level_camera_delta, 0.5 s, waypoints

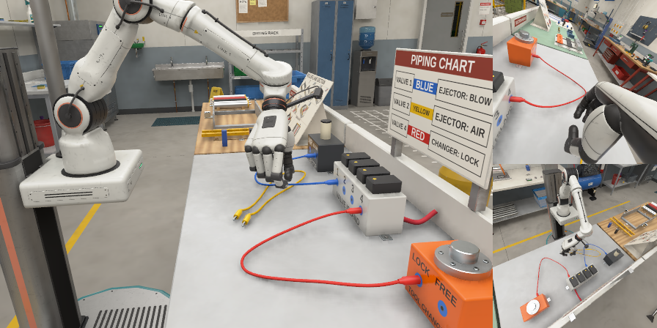R 90 367 856, 17 98 -5, -37 2 -93, 7, tips 24 46 154, 25 87 157, 9 61 106, -14 57 94, -30 55 85. Base. Camera 460, -1 34 94, 100 3 0

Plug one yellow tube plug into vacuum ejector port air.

R464514499493565508501t500500500i500500500m500500500r500500499l501500499 B500500500
